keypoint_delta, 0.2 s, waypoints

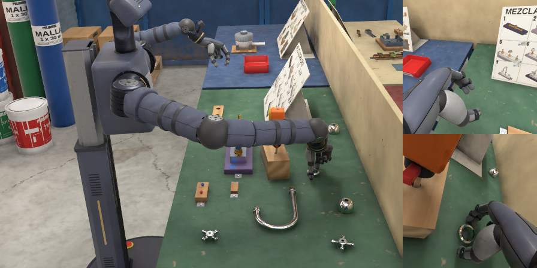R 321 821 1386, 0 100 0, 35 0 94, 55, tips 15 12 124, 23 82 126, 6 81 126, -10 40 66, -21 39 60. L 52 665 2102, 25 87 -43, -86 0 -51, 38, tips 15 -21 124, 23 -74 125, 6 -73 126, -10 -41 66, -21 -39 60. Base. Camera 838, -2 43 90, 100 6 0

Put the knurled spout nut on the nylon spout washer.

R500502501498501496501501504t500500500i500500500m500501500r500500499l500500500 L500500500t501500500i500500500r500500499l501500499 B500500500
